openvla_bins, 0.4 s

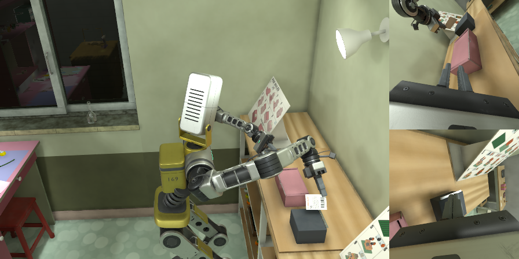R 512 255 1435, 26 93 -25, -1 -26 -97, 0. L 392 124 1757, 45 60 -66, -40 80 45, 17. Base. Camera 1121, -4 -86 -50

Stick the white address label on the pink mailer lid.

114 122 125 136 97 137 0 128 128 128 128 128 128 40 128 128 128
